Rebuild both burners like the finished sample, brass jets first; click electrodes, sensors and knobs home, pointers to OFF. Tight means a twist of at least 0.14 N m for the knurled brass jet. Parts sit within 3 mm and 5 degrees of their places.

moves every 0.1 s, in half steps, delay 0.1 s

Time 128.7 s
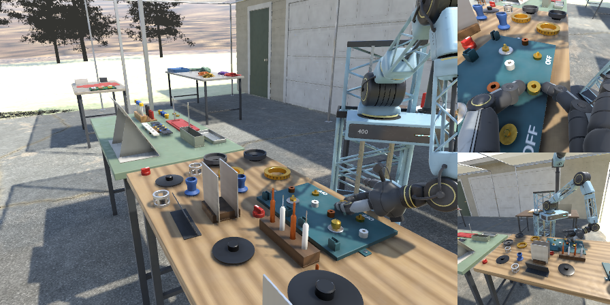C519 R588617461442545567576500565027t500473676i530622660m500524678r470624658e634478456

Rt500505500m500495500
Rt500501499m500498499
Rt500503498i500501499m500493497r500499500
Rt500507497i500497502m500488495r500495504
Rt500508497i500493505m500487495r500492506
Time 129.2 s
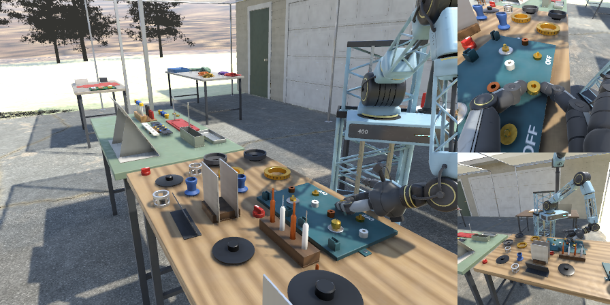C519 R588617461442545567576500565020t500476676i530621660m500520678r470623659e634478456

Ri500492506m500489496r500493505
Ri500495504r500495503
Ri500498501r500499501
Rr500501499
hold
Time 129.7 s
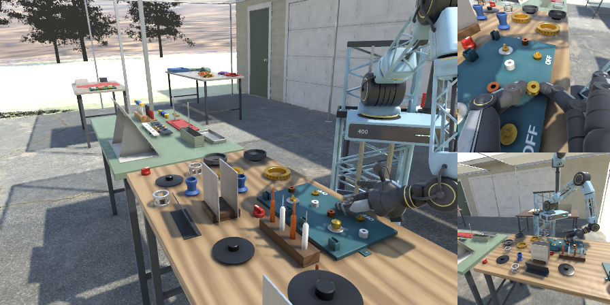C519 R588617461442545567576500565019t500477675i530608670m500519677r470606672e634478456

R499498502497500497500
R499496502492500493500i500504497r500497502
R497494501485500488500r500494503
R497494501480500484500
R499492504478500479500
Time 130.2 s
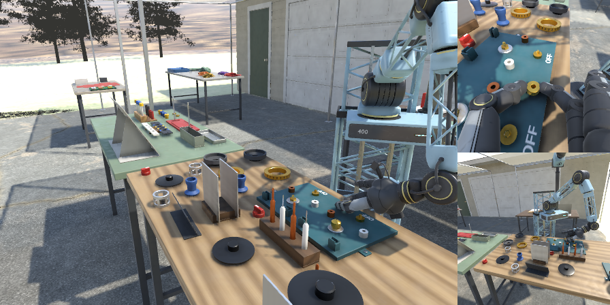C519 R587617461444552565576500565019t500477675i530602674m500519677r470605672e632474460

R497492503476500478500r500496502
R497492503476500478500r500495502
R497494503476502478500
R497494503474502477500r500496502
R497494503474500477500
